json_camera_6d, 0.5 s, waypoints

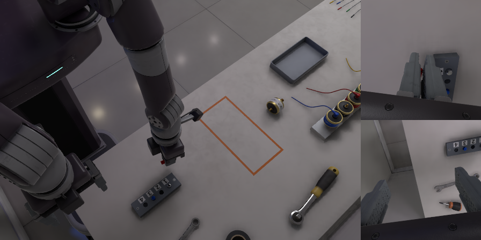R -195 152 592, 1 49 87, 77 -56 30, 94. L -31 102 835, 1 55 84, 43 75 -50, 9. Camera 1680, -1 -49 -87
{"right": {"position": [-0.195, 0.152, 0.592], "rotation": [-0.633, -0.673, 0.383, 0.774, -0.557, 0.301], "gripper": 0.094}, "left": {"position": [-0.031, 0.102, 0.835], "rotation": [0.901, -0.364, 0.234, 0.433, 0.752, -0.498], "gripper": 0.009}}

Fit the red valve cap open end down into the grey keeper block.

{"right": {"position": [-0.195, 0.152, 0.592], "rotation": [-0.633, -0.672, 0.385, 0.774, -0.557, 0.300], "gripper": 0.094}, "left": {"position": [-0.032, 0.109, 0.828], "rotation": [0.982, 0.097, -0.160, -0.170, 0.818, -0.550], "gripper": 0.007}}
